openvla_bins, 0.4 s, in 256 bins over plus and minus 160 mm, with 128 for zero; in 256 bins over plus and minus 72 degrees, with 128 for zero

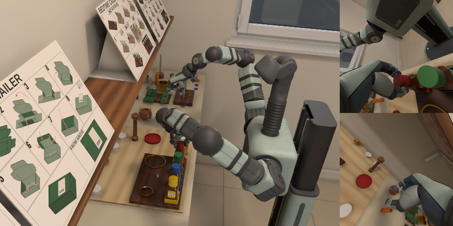R 23 -86 1626, -6 86 50, -96 -18 20, 15, tips 13 20 104, 13 58 105, 5 37 62, -8 34 55. L 44 131 1471, -15 73 67, -88 21 -43, 30, tips 14 -16 105, 20 -60 105, 5 -59 106, -9 -37 47. Base. Camera 977, 6 -86 -51

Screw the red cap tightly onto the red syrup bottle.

128 128 128 128 128 128 48 128 128 128 128 128 128 128 128 128 128 128 128 128 128 128 129 112 119 154 127 134 128 128 120 128 128 119 128 128 130 132 128 128 128
